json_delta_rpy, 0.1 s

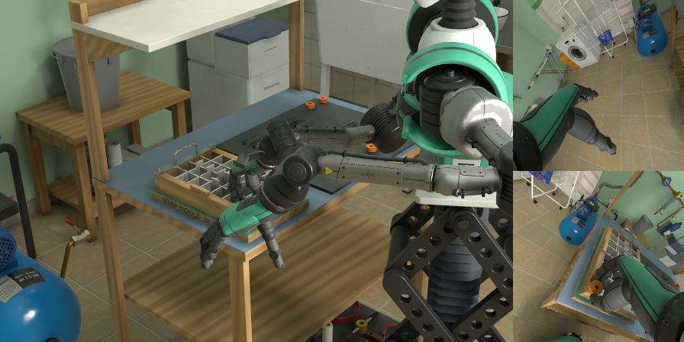R 450 -23 896, 0 1 -100, 83 -55 -1, 24, tips 13 26 124, 24 66 125, 6 65 125, -10 41 57, -22 42 51. L 336 449 1069, 0 0 -100, -100 0 0, 96, tips 15 12 123, 21 -106 124, 4 -106 125, -13 -107 122, -28 -104 102. Base. Camera 47 1548 1833, 21 -86 -47, -98 -22 -3

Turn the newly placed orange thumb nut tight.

{"right": {"position": {"x": 0.7, "y": -0.1, "z": -0.1}, "rotation": {"roll": 0.1, "pitch": -0.1, "yaw": 10.7}, "grip": 0.28, "index": {"index_x": 0.1, "index_y": 1.1, "index_z": 0.1}, "middle": {"middle_x": 0.0, "middle_y": 1.0, "middle_z": 0.2}}}
